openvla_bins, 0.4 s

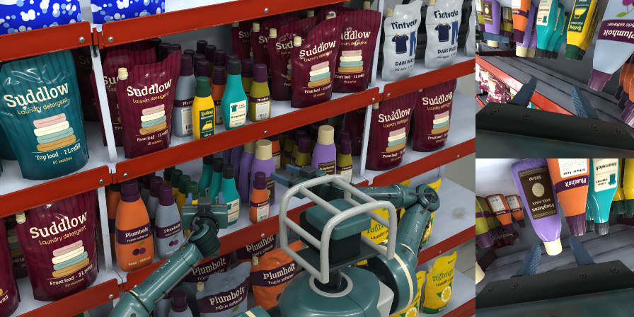R 131 41 1878, -70 -30 64, -71 33 -62, 56. L -84 102 1649, -3 -42 91, -100 2 -3, 67. Base. Camera 2121, 0 -88 -47

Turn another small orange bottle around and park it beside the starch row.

158 89 185 127 155 142 131 198 114 154 119 215 178 156 128 128 128
